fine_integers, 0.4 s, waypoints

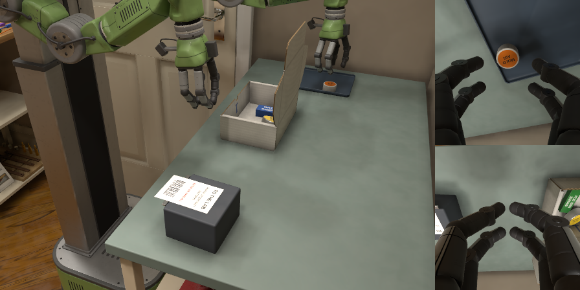R 435 -177 169, 17 1 -98, 0 100 1, 4, tips 19 -10 147, 18 10 147, -18 10 147, -18 -10 147. L 651 342 87, 10 -5 -99, 37 93 0, 59, tips 19 38 146, 18 -38 147, -18 -38 146, -18 37 146. Base. Camera 775 -932 597, -31 77 -55, 93 38 0
43523,-17732,16916,16,29657,134,434,1852,-996,14684,1842,1038,14694,-1842,1021,14665,-1842,-1011,14687,65111,34164,8743,5703,29762,-398,5909,1856,3754,14642,1842,-3754,14673,-1842,-3770,14634,-1842,3739,14650,0,0,0

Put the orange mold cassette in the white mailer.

43592,-17722,16868,16,29660,133,419,1852,-1072,14684,1842,1025,14697,-1842,1008,14668,-1842,-999,14690,65236,34147,6755,5685,29755,-374,4743,1855,3131,14646,1842,-3106,14677,-1842,-3169,14637,-1842,3095,14653,5,2,-2
